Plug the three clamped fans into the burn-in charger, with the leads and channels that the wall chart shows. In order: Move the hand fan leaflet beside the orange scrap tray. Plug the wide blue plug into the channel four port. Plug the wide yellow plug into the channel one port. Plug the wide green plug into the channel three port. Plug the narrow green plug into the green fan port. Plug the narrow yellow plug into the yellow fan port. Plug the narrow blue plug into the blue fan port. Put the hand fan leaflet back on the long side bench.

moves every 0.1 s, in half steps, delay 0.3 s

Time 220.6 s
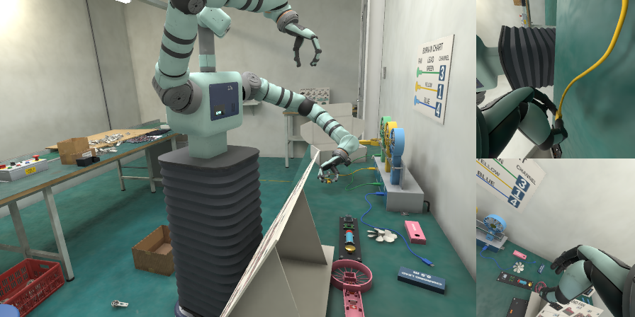C515 R555493474499600500574500433035t512515604i518563606m504563605e476449446 L588609524487569429598500482003t515472591i516452592m506462553e584539601

L529452504506476501500
L553462507507458500500
L566472511507448500500
L570482510508446502500
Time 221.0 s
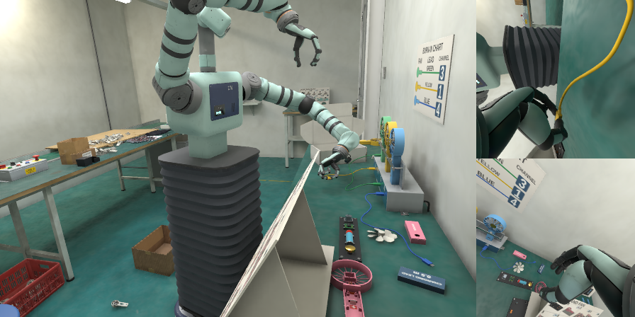C515 R555493474499600500574500433035t512515604i518563606m504563605e476449446 L589604524488569429599500483003t515473591i516452592m506462553e584536603

L570488510508446502500
L570490510508446502500
L570490510509444503500
L570490510508444504500
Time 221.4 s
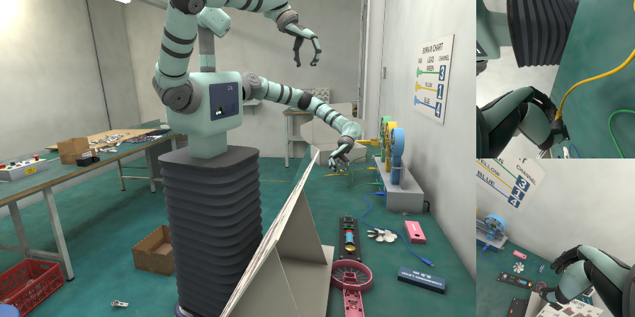C515 R555493474499600500574500433035t512515604i518563606m504563605e476449446 L604598526512574434598501519003t515472591i516452592m506462553e584532610

L572490509508444504500
L572490509508446504500
L570490510506446505500
L567490510505448504500
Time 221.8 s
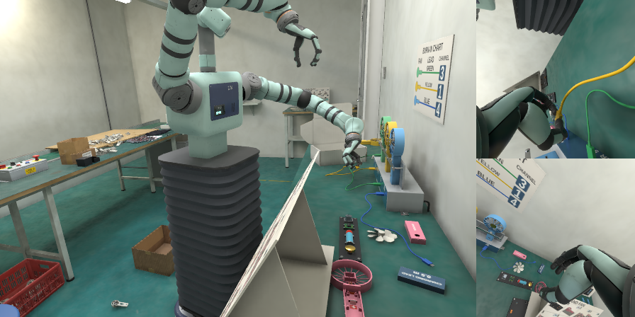C515 R555493474499600500574500433035t512515604i518563606m504563605e476449446 L621597529534579449582501557003t515472591i516452592m506462553e583530613

L553490507505458504500
L536492502502470503500
L516494501501484502500
L503496501
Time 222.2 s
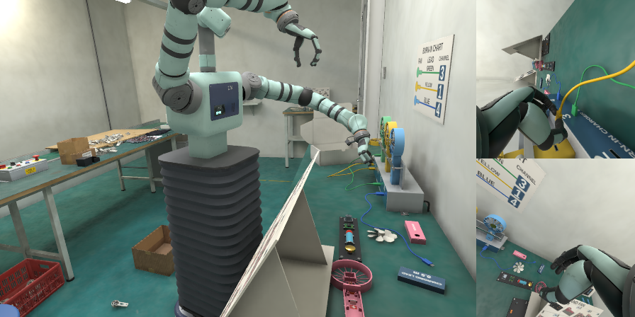C515 R555493474499600500574500433035t512515604i518563606m504563605e476449446 L639595532548583472549501587003t515472591i516452592m506462553e585526611

L498496501
L497496499501500497500
hold
hold
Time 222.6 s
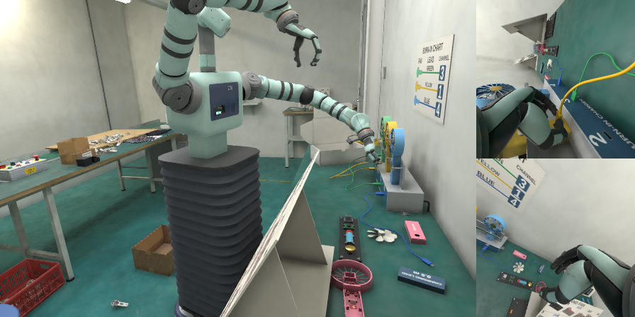C515 R555493474499600500574500433035t512515604i518563606m504563605e476449446 L642595533549584478540501592003t515472591i516452592m506462553e586526610

hold
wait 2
L494494499t504480488
hold
L496496498
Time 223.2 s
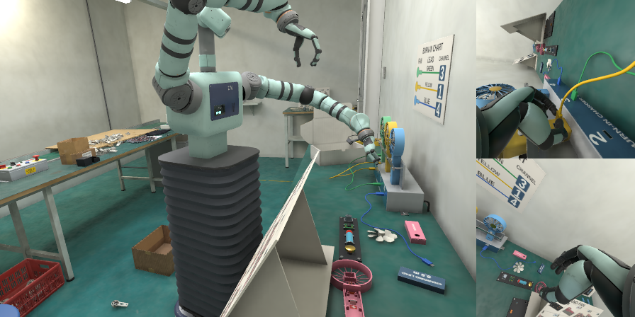C515 R555493474499600500574500433035t512515604i518563606m504563605e476449446 L642595533550584478540500592003t515472591i516452592m506462553e586526610

hold
hold
hold
hold
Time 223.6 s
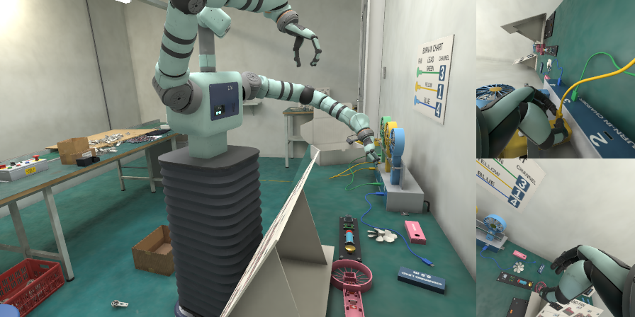C515 R555493474499600500574500433035t512515604i518563606m504563605e476449446 L642595533550584478540500592003t516472591i516452592m506462553e586525610

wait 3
L500496500499500496500
L500498500500500490500
L500498500501500487500
L500498500499498488500
L499498498500500493500
L497498499501500497500
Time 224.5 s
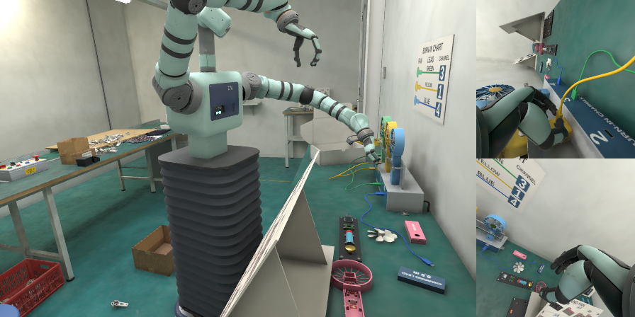C515 R555493474499600500574500433035t512515604i518563606m504563605e476449446 L643595533554581478540498592003t516472591i516452592m506462553e585526611

L497496499
hold
hold
hold
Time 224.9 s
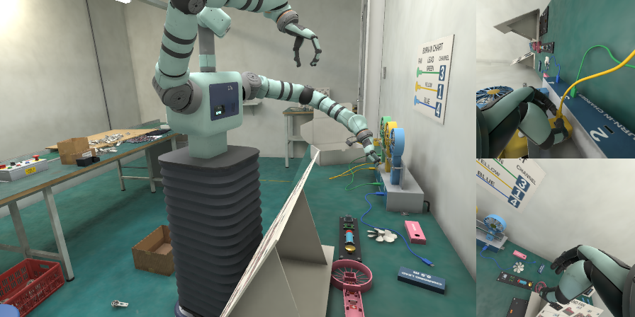C515 R555493474499600500574500433035t512515604i518563606m504563605e476449446 L643595533557579478540497592003t516472591i516452592m506462553e585526611

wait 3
L499496496499500498500
L500498493499500496500
L500498493499500496500
L500496493498502497500
L499496496
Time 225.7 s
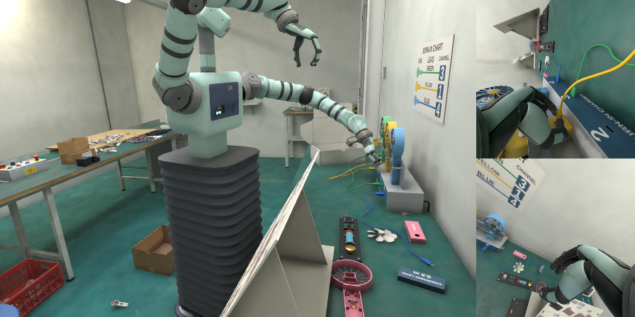C515 R555493474499600500574500433035t512515604i518563606m504563605e476449446 L644595532558579478539497592003t516472591i516452592m506462553e585526611

L501496497501500497500
L501496497
L503496498
L503496498
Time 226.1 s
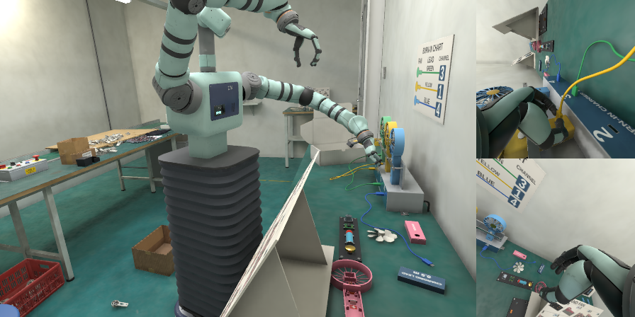C515 R555493474499600500574500433035t512515604i518563606m504563605e476449446 L644596531560577477540496592003t516472591i516452592m506462553e585527610

L505494497
L505496497
hold
hold
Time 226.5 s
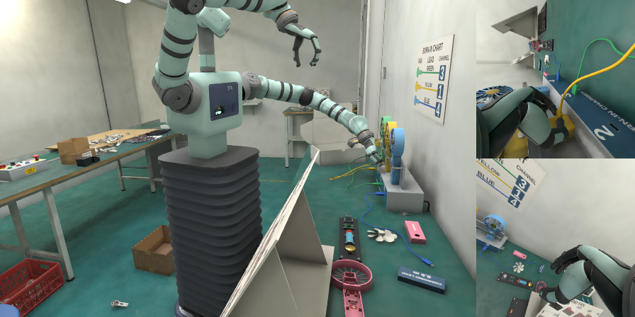C515 R555493474500600500574500433035t512515604i518563606m504563605e476449446 L645595531560577477540496592003t517472591i516452592m506462553e585527609

hold
hold
hold
L497498499
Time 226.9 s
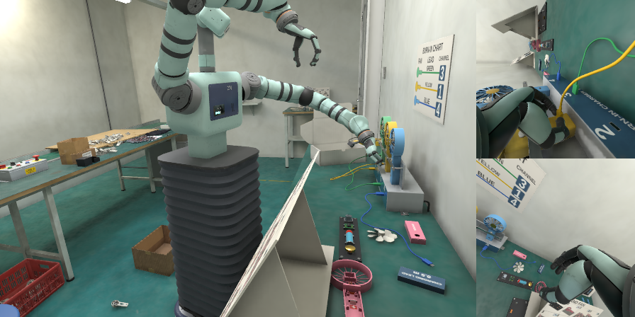C515 R555493474499600500574500433035t512515604i518563606m504563605e476449446 L645595531560577477540496592003t518472591i516452592m506462553e586527609

L493498500
L492498498
L493496497
L498494497
L501494497
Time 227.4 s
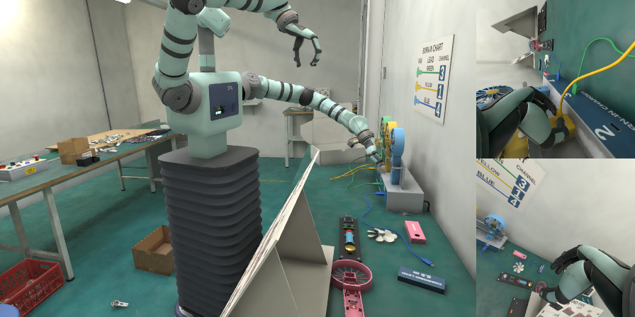C515 R555493474499600500574500433035t512515604i518563606m504563605e476449446 L645596530560577477540496592003t517472591i516452592m506462553e586527609

L502496496
L503496498t500481488
L503496498
hold
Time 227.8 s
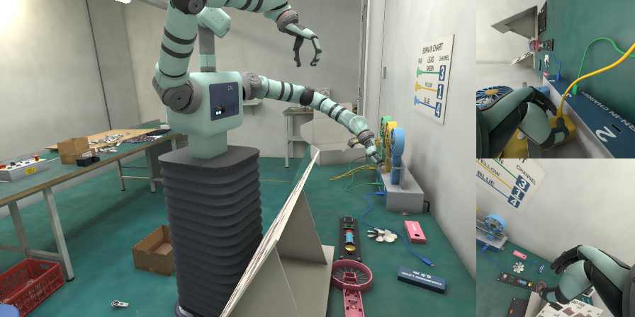C515 R555493474499600500574500433035t512515604i518563606m504563605e476449446 L645596530560577477540496592003t518472591i516452592m506462553e586527609

hold
hold
hold
L503496498500506500500
L505496497500510500500
